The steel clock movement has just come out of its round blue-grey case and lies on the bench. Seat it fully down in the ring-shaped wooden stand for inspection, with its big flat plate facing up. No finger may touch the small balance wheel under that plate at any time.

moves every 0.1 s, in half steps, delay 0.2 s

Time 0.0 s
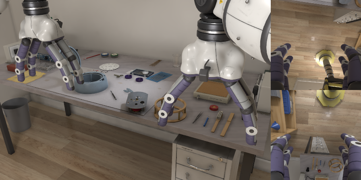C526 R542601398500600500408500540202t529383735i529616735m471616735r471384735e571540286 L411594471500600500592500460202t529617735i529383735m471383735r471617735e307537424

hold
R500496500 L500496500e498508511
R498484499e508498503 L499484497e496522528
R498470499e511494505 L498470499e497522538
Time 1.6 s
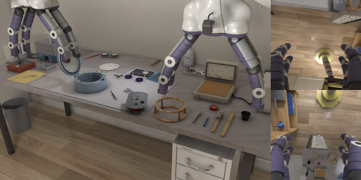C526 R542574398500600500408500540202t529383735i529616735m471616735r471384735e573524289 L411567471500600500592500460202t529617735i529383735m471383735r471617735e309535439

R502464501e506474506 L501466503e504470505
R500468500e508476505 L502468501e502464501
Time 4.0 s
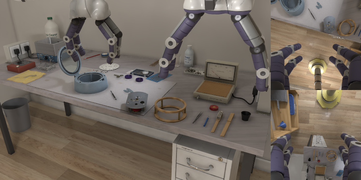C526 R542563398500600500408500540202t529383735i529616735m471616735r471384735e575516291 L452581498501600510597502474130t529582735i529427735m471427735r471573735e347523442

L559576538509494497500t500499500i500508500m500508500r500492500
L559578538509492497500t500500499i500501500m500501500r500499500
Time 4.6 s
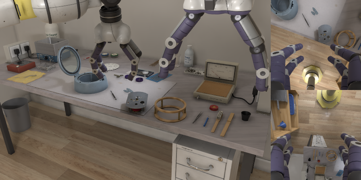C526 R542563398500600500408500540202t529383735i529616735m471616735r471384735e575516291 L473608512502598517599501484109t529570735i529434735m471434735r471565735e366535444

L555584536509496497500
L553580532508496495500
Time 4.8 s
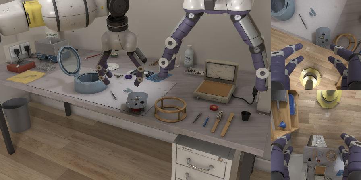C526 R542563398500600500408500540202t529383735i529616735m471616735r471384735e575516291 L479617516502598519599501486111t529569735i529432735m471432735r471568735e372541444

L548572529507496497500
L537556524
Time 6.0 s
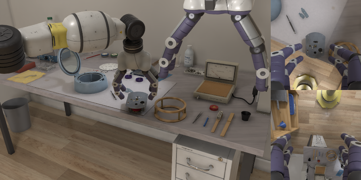C526 R542563398500600500408500540202t529383735i529616735m471616735r471384735e576516291 L492638525503597524599500489112t529569735i529431735m471431735r471569735e391557442

L498546513
L501536510
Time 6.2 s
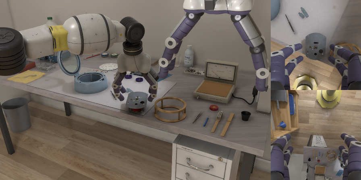C526 R542563398500600500408500540202t529383735i529616735m471616735r471384735e576516291 L492642527503597524599500489112t529569735i529431735m471431735r471569735e391559442

L501526506
L501522506t500498500i500502500m500502500r500498500
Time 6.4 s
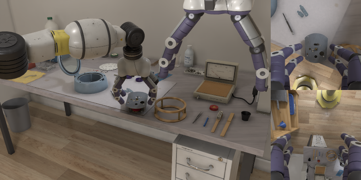C526 R542564398500600500408500540202t529383735i529616735m471616735r471384735e576517291 L492646528503597523599500489112t529569735i529431735m471431735r471569735e392562442

L501518506i500503500m500503500r500497500
L502518504t500496500i500505500m500505500r500495500
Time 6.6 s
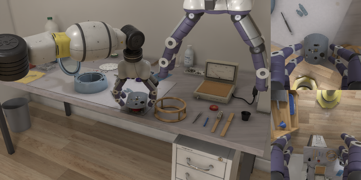C526 R542563398500600500408500540202t529383735i529616735m471616735r471384735e576516291 L492650529503597523599500489112t529569735i529431735m471431735r471568735e392564443

L502516501t500496500i500506500m500506500r500495500
L504516501t500496500i500505500m500505500r500496500
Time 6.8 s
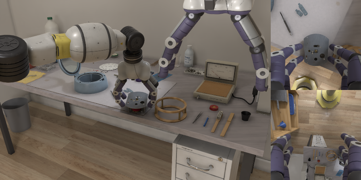C526 R542563398500600500408500540202t529383735i529616735m471616735r471384735e576516291 L492651530503597523599499489109t529567735i529433735m471433735r471566735e392565443

Lt500495499i500506499m500506499r500495499
Lt500495499i500506499m500506499r500495499
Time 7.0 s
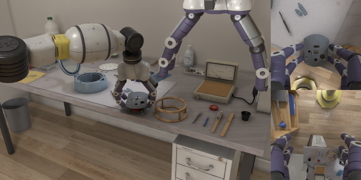C526 R542563398500600500408500540202t529383735i529616735m471616735r471384735e576516291 L492651530504597523599498489104t529565735i529436735m471436735r471563735e392566443

Lt500495500i500506500m500506500r500495500
Lt500495500i500507500m500505500r500496500
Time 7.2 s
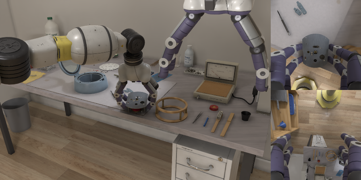C526 R542564398500600500408500540202t529383735i529616735m471616735r471384735e576517291 L493653530503597523599499489097t529562734i529439734m471440734r471559734e393567443

hold
hold
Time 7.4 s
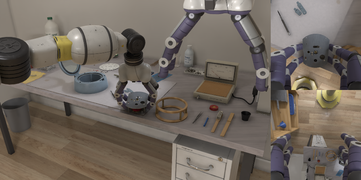C526 R542563398500600500408500540202t529383735i529616735m471616735r471384735e576516291 L493653530503597524599499489096t529561734i529440734m471442734r471557734e393567442

Lm500502500
hold
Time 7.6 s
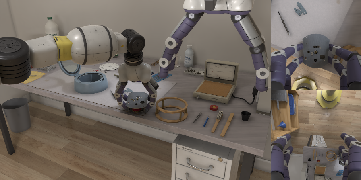C526 R542563398500600500408500540202t529383735i529616735m471616735r471384735e576516291 L492653530503597524599500489094t529560734i529440735m471443734r471556734e393567442

hold
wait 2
L500496500
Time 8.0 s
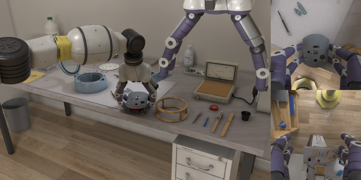C526 R542563398500600500408500540202t529383735i529616735m471616735r471384735e576516291 L492653530503597524599500489094t529560734i529440735m471443734r471556734e393567442

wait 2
L498490499
L498482499502502501500t500495499i500507499m500504499r500497500
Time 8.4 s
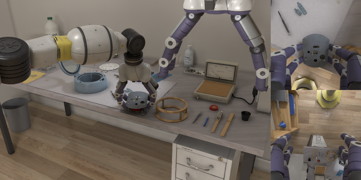C526 R542563398500600500408500540202t529383735i529616735m471616735r471384735e576516291 L492653530503597524599500489094t529560734i529440735m471443734r471556734e393567442

L500468500503510499500
L501456498503516499500
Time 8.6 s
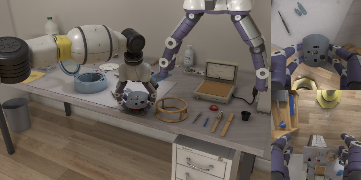C526 R542563398500600500408500540202t529383735i529616735m471616735r471384735e576516291 L492653530503597524599500489094t529560734i529440735m471442735r471556734e393566442

L499442497503520499500
L506428494501522498500
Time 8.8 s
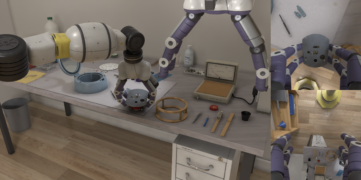C526 R542563398500600500408500540202t529383735i529616735m471616735r471384735e576517291 L492649530504597525599500484093t529560734i529441735m471443734r471556734e392565443

L522424488502524497500
L546432477504526498500
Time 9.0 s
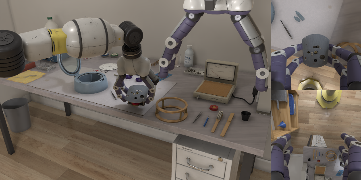C526 R542563398500600500408500540202t529383735i529616735m471616735r471384735e576517291 L493642530506596526597500476093t529560734i529441734m471443734r471556734e389561444

L566456469503524499500
L581476464503522499500
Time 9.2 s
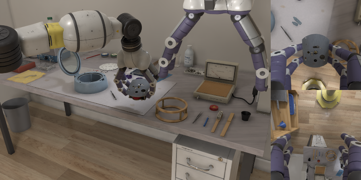C526 R542563398500600500408500540202t529383735i529616735m471616735r471384735e576516291 L496634528510596527594499467093t529559734i529441734m471443734r471556734e387557444

L584490462506522499500
L582498463506518499500
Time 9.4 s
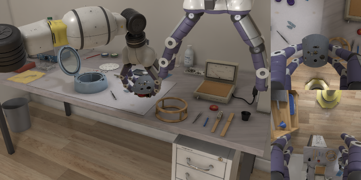C526 R542563398500600500408500540202t529383735i529616735m471616735r471384735e576516291 L504630525513596526591499458092t529559734i529441734m471443734r471556734e391556441

L578502465504512498500
L570508469503506499500
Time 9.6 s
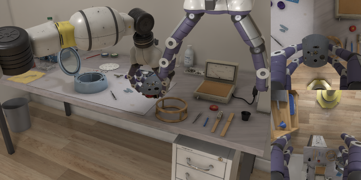C526 R542564398500600500408500540202t529383735i529616735m471616735r471384735e575516291 L511630522515595526588500452092t529559734i529441734m471443734r471556734e399557437

L559512476
L549514480
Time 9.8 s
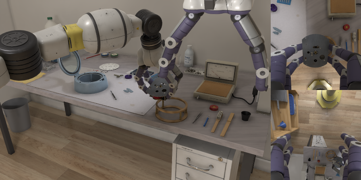C526 R542563398500600500408500540202t529383735i529616735m471616735r471384735e575516291 L522631517517595526585499447092t529559734i529441734m471443734r471556734e407560433

L532512487
L523508491
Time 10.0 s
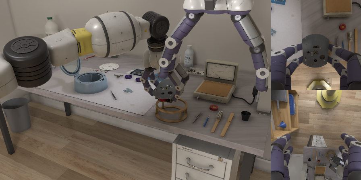C526 R542563398500600500408500540202t529383735i529616735m471616735r471384735e575516291 L528633514517595525584499446092t529559734i529441734m471443734r471556734e416563427

L511504498
hold
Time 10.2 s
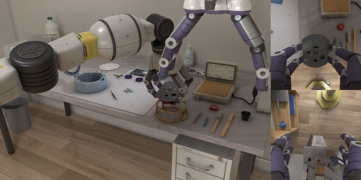C526 R542564398500600500408500540202t529383735i529616735m471616735r471384735e575516291 L531634513517595526585500447092t529559734i529442734m471443734r471556734e421566422

hold
hold
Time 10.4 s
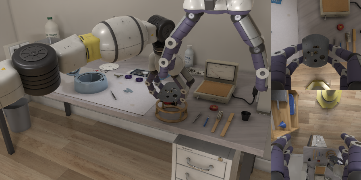C526 R542563398500600500408500540202t529383735i529616735m471616735r471384735e575516291 L532635512517595526585500447092t529559734i529442734m471443734r471556734e423567420

hold
L499500502
